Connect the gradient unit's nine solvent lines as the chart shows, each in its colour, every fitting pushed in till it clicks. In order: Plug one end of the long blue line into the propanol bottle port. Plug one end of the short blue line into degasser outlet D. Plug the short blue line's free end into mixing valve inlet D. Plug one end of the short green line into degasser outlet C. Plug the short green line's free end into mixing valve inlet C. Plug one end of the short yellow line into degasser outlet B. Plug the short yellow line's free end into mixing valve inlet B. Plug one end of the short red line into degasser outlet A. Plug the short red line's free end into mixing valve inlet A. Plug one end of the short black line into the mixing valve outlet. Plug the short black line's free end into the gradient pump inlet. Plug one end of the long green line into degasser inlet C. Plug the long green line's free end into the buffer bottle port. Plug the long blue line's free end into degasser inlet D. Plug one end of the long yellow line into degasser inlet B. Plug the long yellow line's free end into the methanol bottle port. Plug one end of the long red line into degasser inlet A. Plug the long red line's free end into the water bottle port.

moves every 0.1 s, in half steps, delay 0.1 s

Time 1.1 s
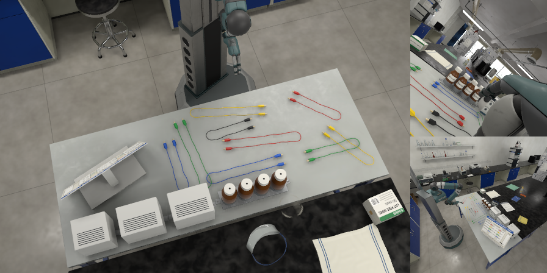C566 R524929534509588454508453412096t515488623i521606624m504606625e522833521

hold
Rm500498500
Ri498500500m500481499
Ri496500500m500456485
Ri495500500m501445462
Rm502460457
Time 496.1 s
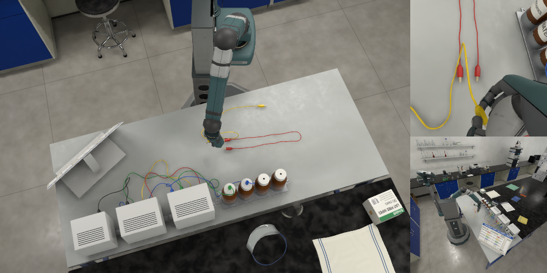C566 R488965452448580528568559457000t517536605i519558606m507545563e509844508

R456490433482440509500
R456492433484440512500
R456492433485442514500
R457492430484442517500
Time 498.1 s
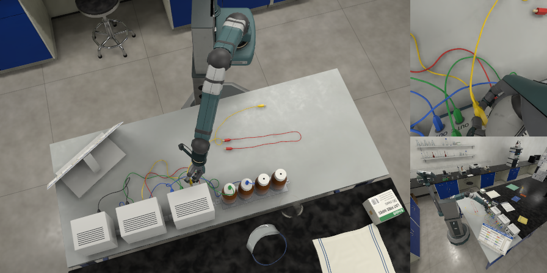C566 R467960399448551432550583524002t517535606i519559606m507546562e504862497

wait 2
R498500501
hold
Rt501509495m500499501
hold
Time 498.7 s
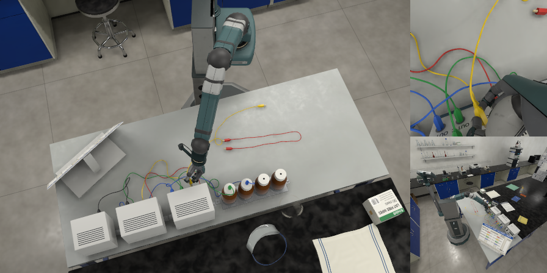C566 R467960399448551432550583524002t517535606i519558606m507546562e504861497

R500500496497502499500
R500502491493504499500
R501504488490506498500
R500504487488508499500
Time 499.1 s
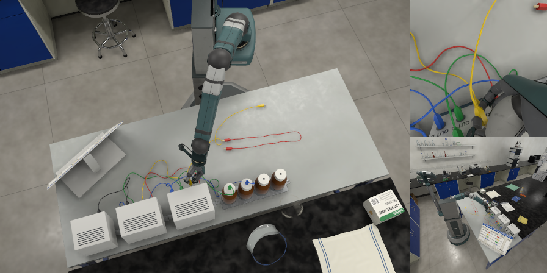C566 R467960398446549431551584519002t517535606i519558606m507545563e504862497

R503502487490506498500
R504502489
R502500490
R502500490
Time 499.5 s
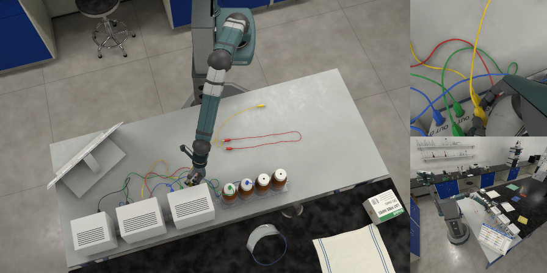C566 R467961396444546431552584514002t517535606i519558606m507545563e504863497

hold
R503498496
Rt501511494i502491495
Rt501513493i502489494
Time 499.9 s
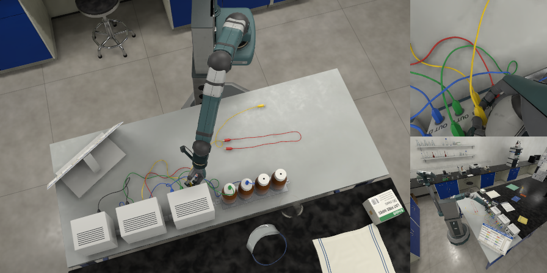C566 R468960395444546431552584515002t517535606i519558606m507545563e504864496

Rt501515492i502487493
R501500497502502499500t502518490i503484491
R502500495507502496500t502520488i502483489
R502502495511504495500
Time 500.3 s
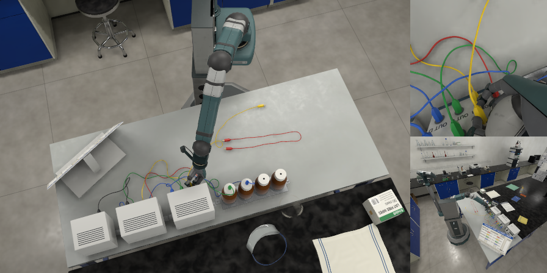C566 R468960394444547432553584515001t518536606i521558606m507545563e504864496

R503500492511504495500
R502498490509504496500
R502498490507500496500
R501498488504498500500
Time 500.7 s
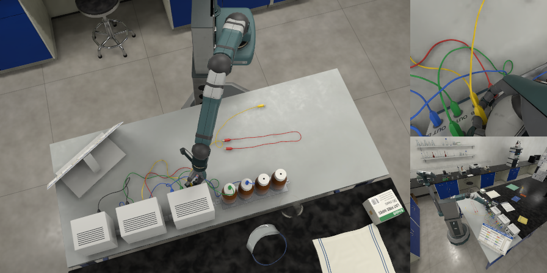C566 R468960394445554437556580520001t518536605i519558606m507545563e504868494

R503496487503498501500
R502496486503498501500
R501496484503498501500
R503496483503498501500
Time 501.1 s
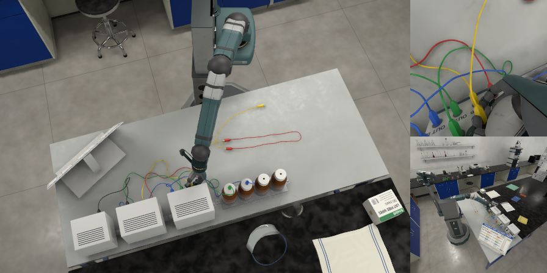C566 R468960393446556437556580523000t518536605i520558606m507545563e504870494

R504496480
hold
R502496486
R501496484500500500500
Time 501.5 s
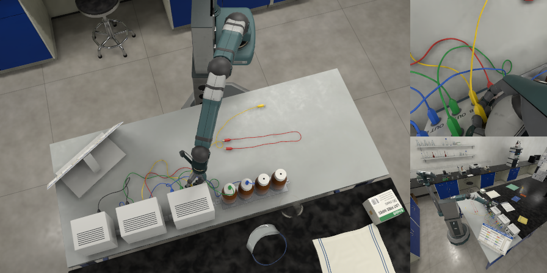C566 R468960392446556438556580524000t519536605i520558606m507545563e504871493

hold
hold
hold
R501498493
R500500500
